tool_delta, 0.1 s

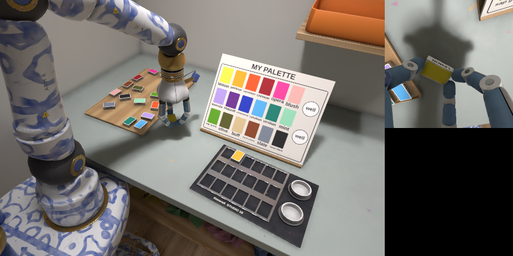R -40 485 613, 0 100 1, 27 1 -96, 31, tips 0 -45 147, 10 7 146, -10 7 147. Base. Camera 540, 2 64 77, 100 -4 0

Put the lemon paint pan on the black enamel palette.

R537544500499500526486t500507499i499496499m500496499 B500500500
